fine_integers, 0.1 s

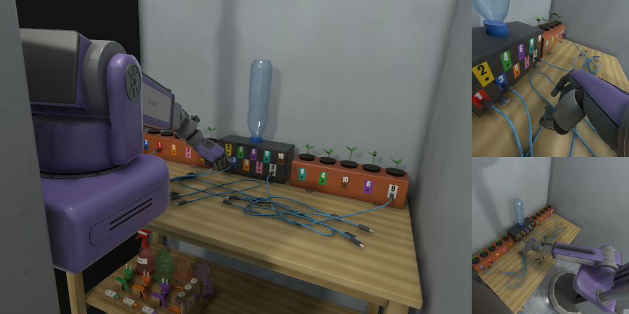R 674 49 67, 42 3 -91, 2 -100 -2, 8, tips 17 29 104, 18 67 105, 6 36 87, -9 31 78, -18 32 70. Base. Camera -306 -406 444, 89 35 -30, 38 -92 5
67385,4863,6673,-30434,-226,-6757,775,1727,2891,10375,1789,6730,10504,597,3600,8675,-865,3142,7823,-1786,3219,6972,0,0,0

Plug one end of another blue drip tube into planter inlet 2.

66860,12152,6022,-30358,-74,-6831,793,1721,2888,10374,1785,6711,10496,593,3610,8693,-855,3100,7757,-1771,3255,6996,1,15,5
